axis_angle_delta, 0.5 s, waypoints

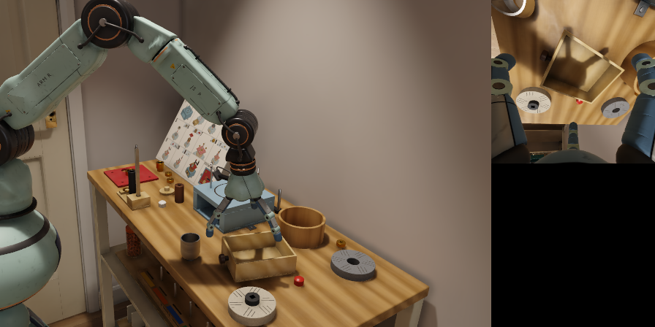R 449 -330 112, 12 -3 -99, 95 -28 12, 142, tips 0 -94 139, 82 47 139, -81 48 139. Base. Camera -110 -1091 641, 54 76 -36, 82 -56 5

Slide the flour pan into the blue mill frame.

position: 0.6 -0.2 -6.7; rotation: -0.01 -0.01 -1.00 0.5; thumb: 0.0 -0.1 0.0; index: 0.0 0.0 0.0; middle: 0.0 0.0 0.0
